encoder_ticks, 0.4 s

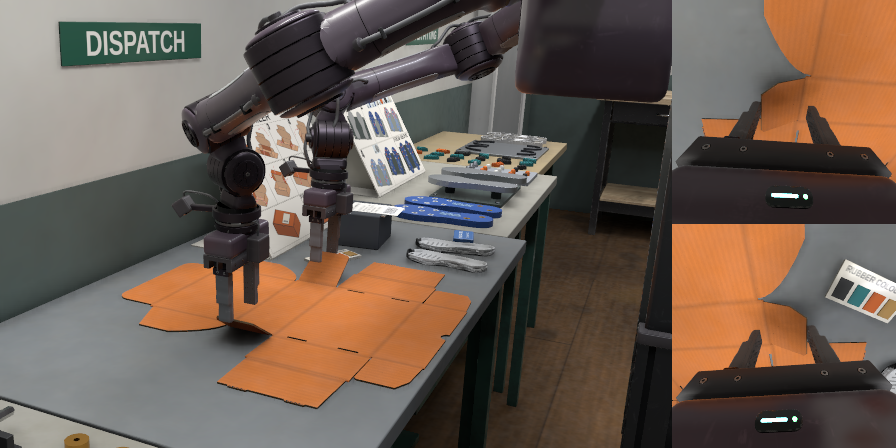R joints 56 31 -80 72 -70 -23 -56, 493 -154 56, 0 5 -100, -1 -100 -5, 61. L joints 57 30 -83 71 -69 -21 125, 495 150 55, 0 -5 -100, 0 -100 5, 61. Torso joints 892. Base. Camera -47 1068 477, 38 -89 -27, -92 -40 4
2680,2396,1139,2867,1252,1789,1413,61,2699,2386,1108,2858,1261,1807,3470,61,892,0,0,2048

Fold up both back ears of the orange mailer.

2682,2392,1177,2901,1250,1833,1427,36,2697,2384,1152,2895,1259,1848,3485,36,891,0,0,2048
